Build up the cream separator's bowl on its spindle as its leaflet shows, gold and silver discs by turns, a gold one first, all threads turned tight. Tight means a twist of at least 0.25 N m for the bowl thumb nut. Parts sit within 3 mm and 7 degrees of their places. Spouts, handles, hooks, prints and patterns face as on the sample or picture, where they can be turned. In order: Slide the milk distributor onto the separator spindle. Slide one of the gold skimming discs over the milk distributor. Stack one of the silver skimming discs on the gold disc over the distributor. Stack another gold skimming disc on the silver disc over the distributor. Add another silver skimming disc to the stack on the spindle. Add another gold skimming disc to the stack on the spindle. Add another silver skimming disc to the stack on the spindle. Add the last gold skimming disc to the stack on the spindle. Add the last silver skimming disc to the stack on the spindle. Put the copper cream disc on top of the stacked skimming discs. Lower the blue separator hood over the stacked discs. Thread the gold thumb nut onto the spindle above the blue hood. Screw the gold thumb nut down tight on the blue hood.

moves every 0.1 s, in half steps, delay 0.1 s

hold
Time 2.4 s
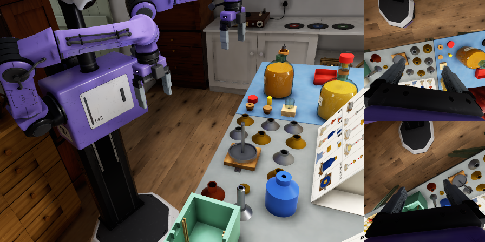C533 R463610448500600500572500569094e385555416 L538599525500600500572500569094e457550503

Le496494511
Le493486529
Le488480547
Le489480549
hold
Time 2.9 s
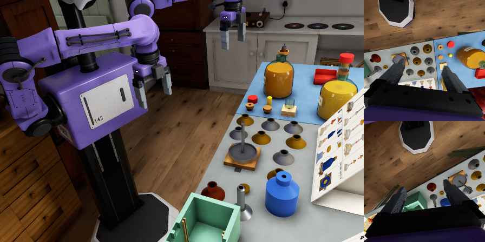C533 R463610448500600500572500569094e385555416 L538599525500600500572500569094e456548507

hold
hold
hold
B501500502
B504500510
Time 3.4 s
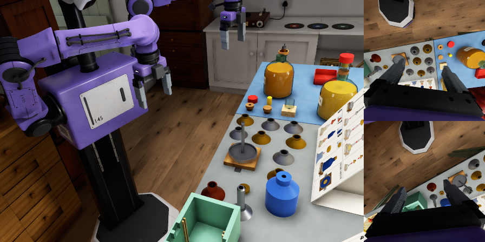C533 R463610448500600500572500569094e386555416 L538599525500600500572500569094e455547511

B509500524
R502500500 L502500500 B514501540
L504502501 B519501554
L504502503 B522501563
R504500503 L501502504 B525502569
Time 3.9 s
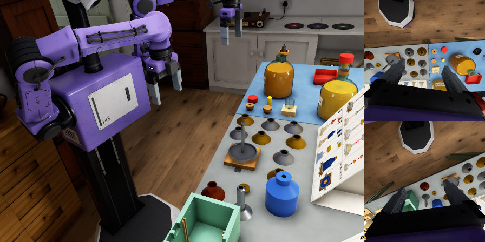C533 R475610453500600500562500578094e399555412 L539599539500600500562500578094e458547514

B526502573
B526502572
B525502567
B522501561
B518501550
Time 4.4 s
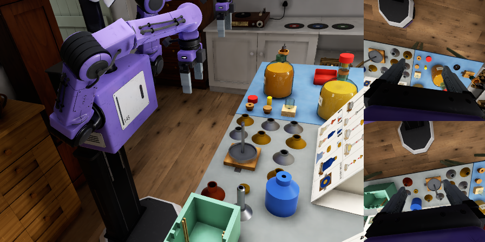C533 R496610468500600500540500592094e433555409 L535600568500600500540500592094e463546522

B514501538
L496498497 B509500523
R496500497
R497500495 L499498496
hold
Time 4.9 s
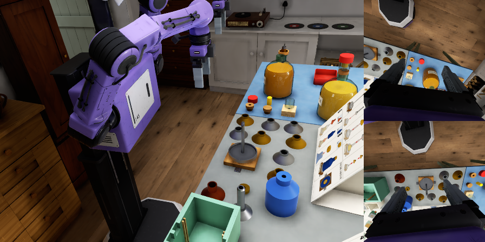C533 R503610474500600500531500595094e449555410 L532600577500600500531500595094e465546526

hold
L502500500
hold
hold
hold
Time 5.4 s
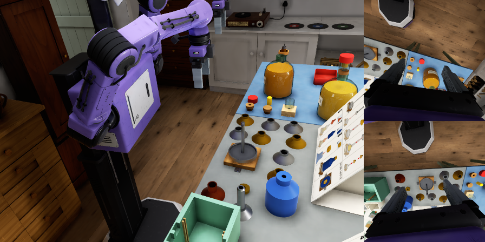C533 R502610474500600500531500595094e449555410 L532599577500600500531500595094e465547526

R504514478500508500500
R512528455500518500500
R523548425500532500500
R529558404500540500500
R531566392500544500500
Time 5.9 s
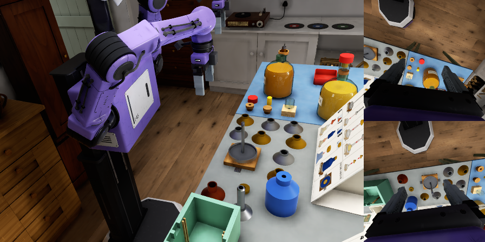C533 R505616466500600500542500591094e448556405 L532599577500600500531500595094e465547526

R531568390500546500460
R533568390500546500460e489522445
R535568390500546500479
R535568390498546500500
R534568388498546500500
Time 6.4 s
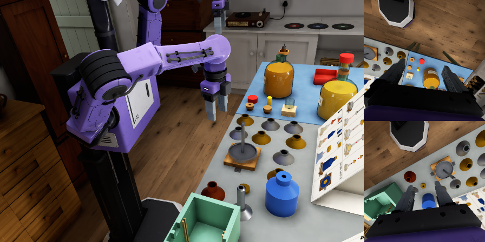C533 R512630443500600501570500572052e447561392 L532599577500600500531500595094e465547526

R530568387498546500500
R528568387500546500500
R524570388500546500500
R521572390500546500500e494530462
R519572392498544500500
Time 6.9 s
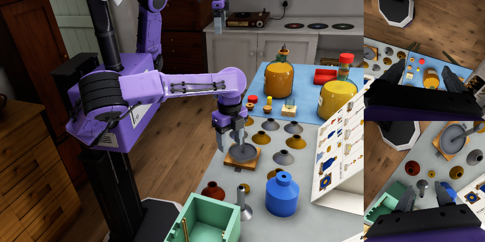C533 R518645419500600501590500544052e446568383 L532599577500600500531500595094e465547526

R520570398498542498500
R515560415498530500500
R511546437498518500500
R507530459
R504520476
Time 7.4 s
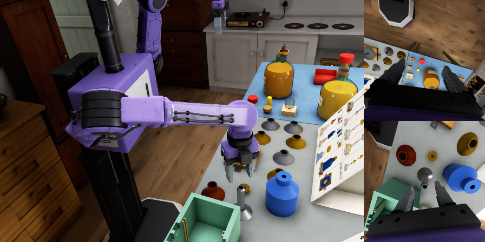C533 R521658400500600500598500522052e446575376 L532599577500600500531500595094e465546526

hold
R501504496
hold
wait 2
R500520500
R500540500502500498500
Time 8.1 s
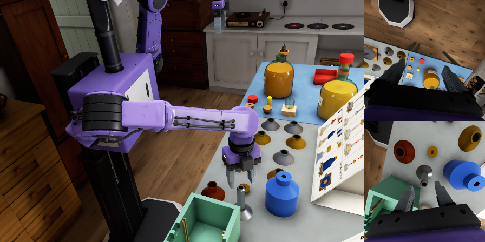C533 R522660398500600500598500521052e446576376 L532599577500600500531500595094e465546526

R500556500
R500558498
R500548498500500500500
R498536500
R500520502
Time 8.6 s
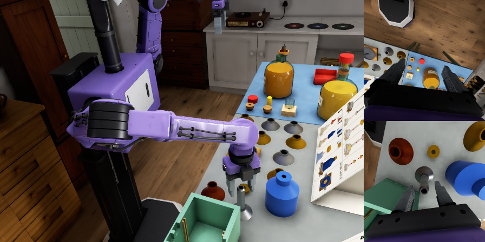C533 R522670398500600501598500521052e449580374 L532599577500600500531500595094e465546526

hold
R500502500
R500500500500500500460
R500500500500500500460
R500500500500500500460
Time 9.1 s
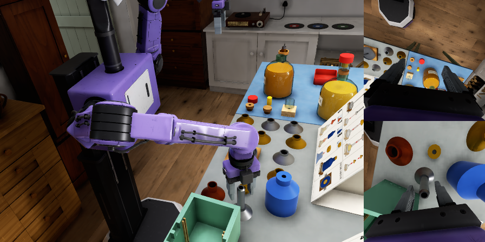C533 R522672398500600500598500521044e450581374 L532599577500600500531500595094e465546526

R500500500500500500490
R500496502500500500490
R502474513500504500490
R507448528500510500500
R513420553500522500500
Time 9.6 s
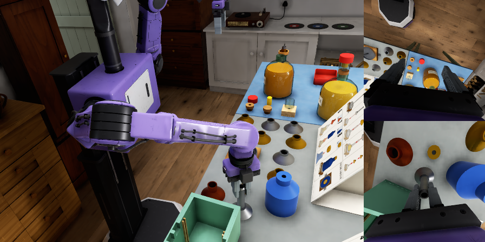C533 R522669400500600500598500519023e449580375 L532599577500600500531500595094e465546526

R518404574500536500500e508452546
R519396591500544500500
R519396599500548500500
R517398600500548500500
R517398600500550500500
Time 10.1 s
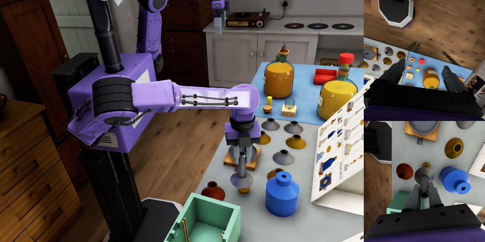C533 R526650416500600500600500493023e451572383 L532599577500600500531500595094e465547526

R517400602500550500500
R518404605500548500500
R522410609500548500500
R525418614502548500500e525476592
R526432616502548498500
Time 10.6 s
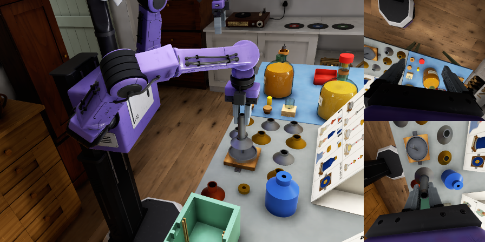C533 R530630438500600500591500458023e455564399 L532599577500600500531500595094e465547526

R527452614500544498500
R524480598500532498500
R517504576500520500500
R512516549
R507518528
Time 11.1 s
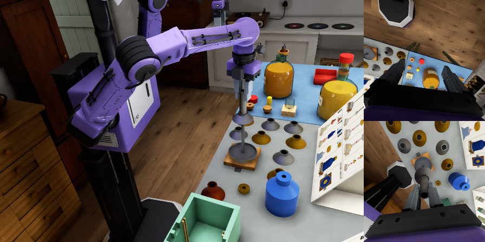C533 R535623459500600500577500436023e461563416 L532599577500600500531500595094e465546526

R502514511
R499510504
hold
hold
hold
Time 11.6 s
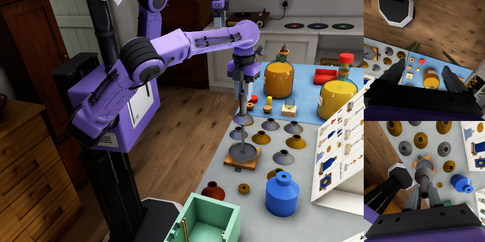C533 R535626461500600500576500435023e463565418 L532599577500600500531500595094e465546526

R500500498
R500504498
R500514498
R500524500
R500532500
R500538500
R500552500
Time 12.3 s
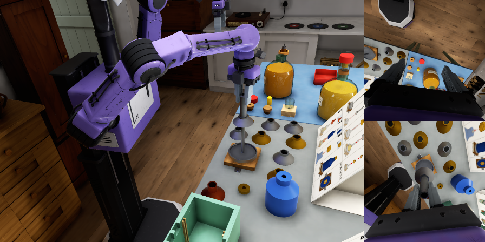C533 R536629461500600500576500436023e464566418 L532599577500600500531500595094e465546526

R498570500e513516494
R500586500e517522493
R498594500e521526494
R500596500e523530494
R500596500e523532496
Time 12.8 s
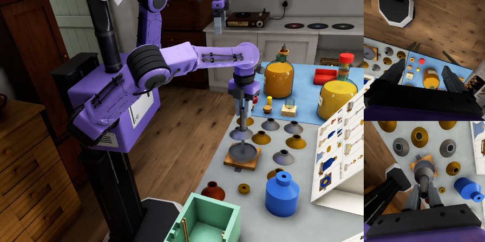C533 R536644461500600500576500436023e467570416 L532599577500600500531500595094e465546526

R500590500
R500578500
R500558500
R500538500
hold
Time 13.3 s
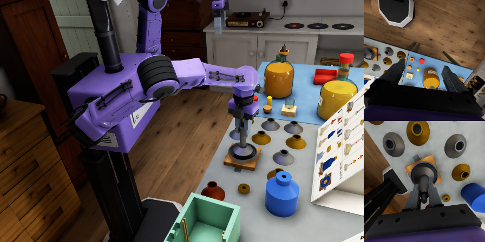C533 R536663461500600500576500436023e472576416 L532599577500600500531500595094e465546526

hold
R500500500
hold
hold
R500498500500500500525
R502492502
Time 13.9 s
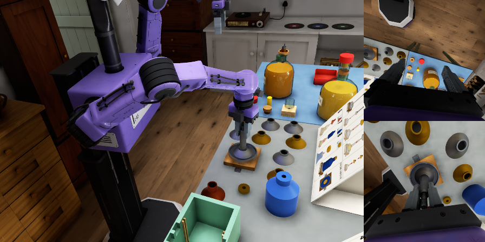C533 R536665461500600500576500436024e473577416 L532599577500600500531500595094e465546526

R513480517502504498500
R529466531505508497500
R549454543510520492500
R565450544513530486500
R579456526515536482500
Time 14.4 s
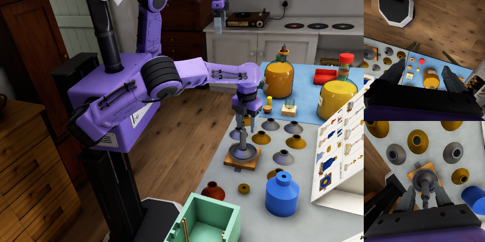C533 R543658467504600504570500429048e474578420 L532599577500600500531500595094e465546526

R585470503516538480510
R584488470516540478500
R581502445516540476500e504512474
R568512425514542476500
R556518414512542476500
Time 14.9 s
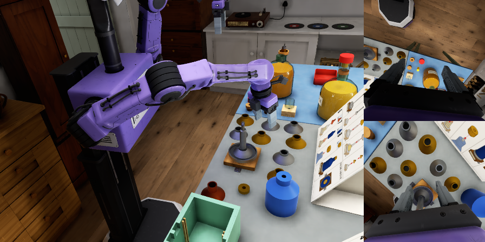C533 R559655463520597511549500413058e476582419 L532599577500600500531500595094e465546526

R538524409510542475500
R526534407509542473500
R522544410507540473500
R521556416506540475500
R515566425504540474500
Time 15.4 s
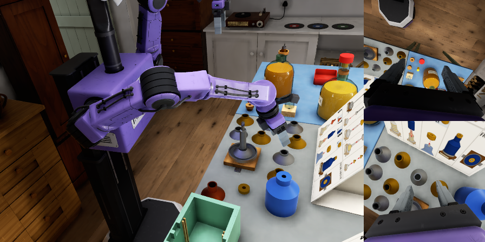C533 R567663442543590508518500402058e472580407 L532599577500600500531500595094e465547526

R507570434502540476500
R493566448501530480500e501484539
R485556461500520488500
R482540475
R486526485
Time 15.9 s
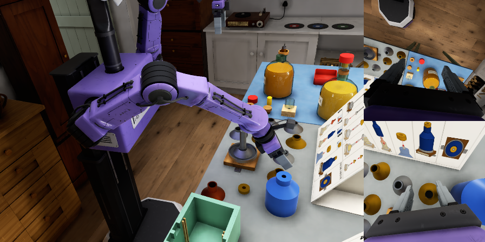C533 R566675432554584499498500400058e473578411 L532599577500600500531500595094e465547526

R491514494
hold
R498502500
hold
hold
R498514500
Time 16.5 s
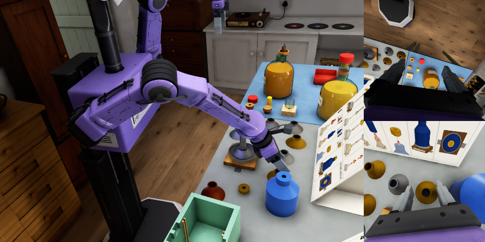C533 R565678431554584499497500400058e473578413 L532599577500600500531500595094e465547526

R498528500
R498536500
R500532500
R500520500
R498510500500500498500
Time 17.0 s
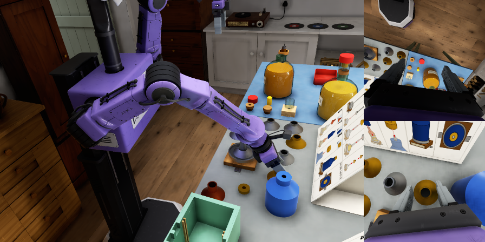C533 R565683431554584499497500400058e474580415 L532599577500600500531500595094e465547526

R498502500
R498500500500500500460
R500500500500500500460
R500500500500500500460
R500500500500500500490
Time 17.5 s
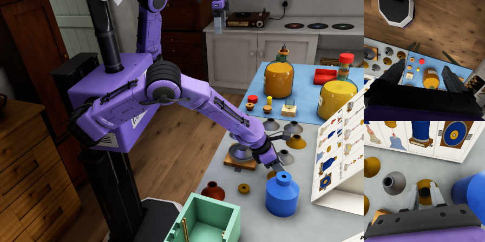C533 R564684431555584499497500400031e475581416 L532599577500600500531500595094e465547526

R500496500500500500490
R500472502500498500490
R497442504500494500500
R492406511500484500500
R482382521500474500500
R469372537500466500500e442450437
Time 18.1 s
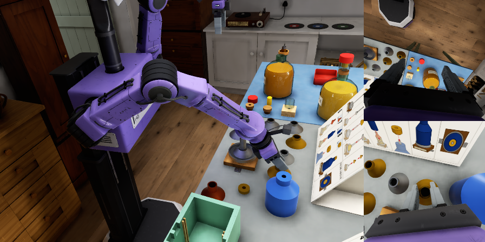C533 R564674432555584501502500400030e469575408 L532599577500600500531500595094e465547526

R458376554500464500500e440452447
R452380567500464500500e442456457
R448384574500464500500e448464462
R446388578500464500500e453470467
R442394577500464502500e458474474
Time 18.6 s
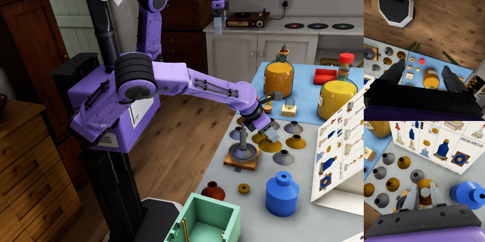C533 R556650442554583513525500403030e460567401 L532599577500600500531500595094e465547526

R438416578500466502500e463478481
R432444577500468502500e469480491
R437480568502476500500
R448504554
R464518534500494500500
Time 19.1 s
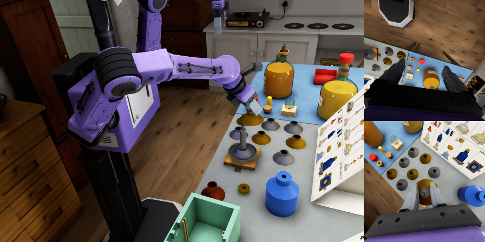C533 R543634458549584525547499411030e452562397 L532599577500600500531500595094e465546526

R478518519
R488512508
hold
hold
hold
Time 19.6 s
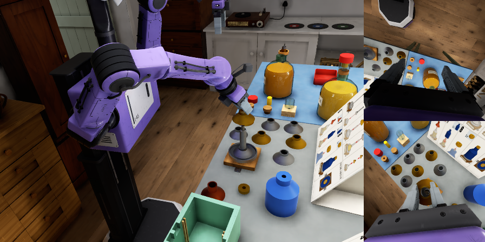C533 R538637463548584526549499413030e451560399 L532599577500600500531500595094e465546526

R500508498
R498520498
R498546500
R498570500
R500582500
R500582500e528510527
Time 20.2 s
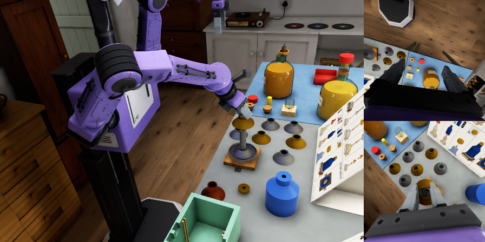C533 R538646463548584526549499413030e454562401 L532599577500600500531500595094e465546526

R500570500e523508528
R498564500e523508530
R498572500e526510537
R498584502e532510552
R500586500e531510564
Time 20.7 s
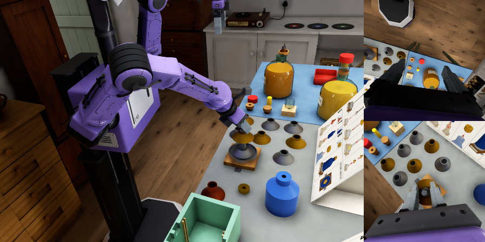C533 R538660463548584526549499413030e459564406 L532599577500600500531500595094e465547526

R500580500e528508574
R500560500e519506564
R498538500500500500500e511504551
Re505500529
R498506500
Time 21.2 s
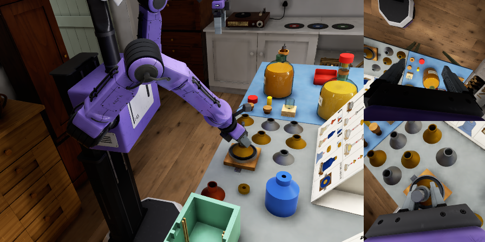C533 R538675463548584527549500413030e464566419 L532599577500600500531500595094e465547526

R500502500
hold
hold
R500498502500500500527
R496492499
R481478491
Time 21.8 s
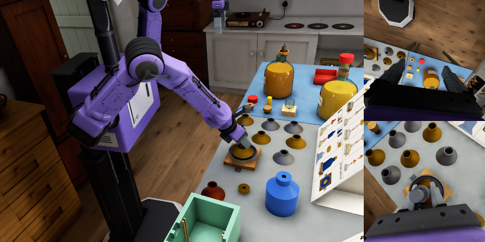C533 R538676463548584526549499413030e464565421 L532599577500600500531500595094e465546526

R461462477
R434444462
R418428447502502500500
R419424439e404458400
R432430437500502502500e406478386
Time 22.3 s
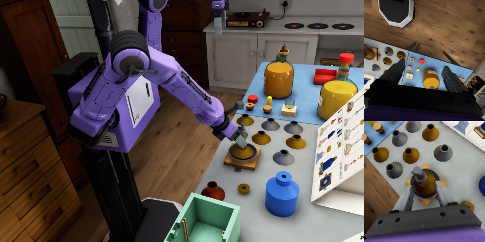C533 R527665456548583526548500412057e451556410 L532599577500600500531500595094e465546526

R457448444500502502500e429500396
R487466449
R527486452
R564500450500502502500
R595508458500504500500
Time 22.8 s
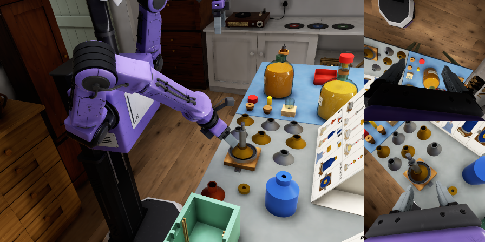C533 R522656446548584526547500412057e442558394 L532599577500600500531500595094e465547526

R615510471500504500500
R624504501500504500500
R627498528e588552534
R625496554500504500500
R622500568
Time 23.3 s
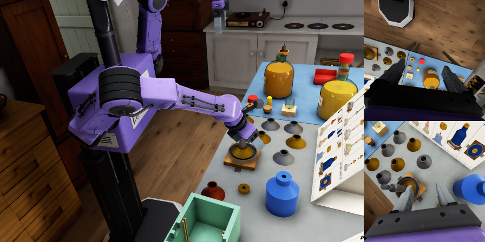C533 R547658442548584525545501411057e460572392 L532599577500600500531500595094e465546526

R616516571500504498500
R608536566
R592564553
R577584538500502498500
R553584521
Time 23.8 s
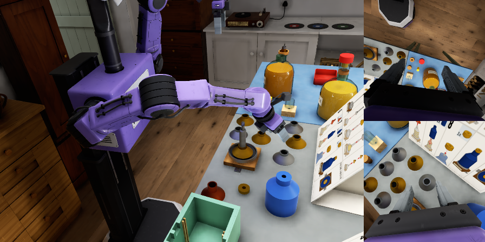C533 R568663454548584524543501410057e474585404 L532599577500600500531500595094e465546526

R535572510500502498500
R520550503
R510532500
R504516499
hold
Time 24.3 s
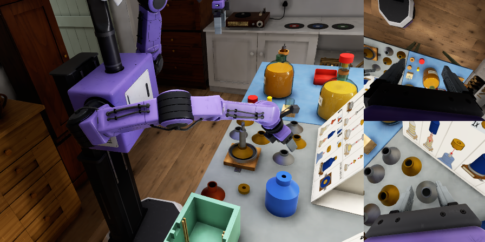C533 R576677456549584523543501409057e480598410 L532599577500600500531500595094e465546526

hold
R500500502
hold
hold
R500512500
R498526500500500498500
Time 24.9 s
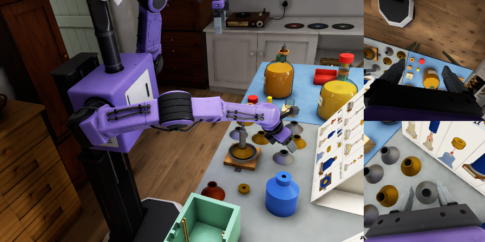C533 R576678457549584523542501409057e480598410 L532599577500600500531500595094e465546526

R498534500
R500530500e505510509
R500520500
hold
hold
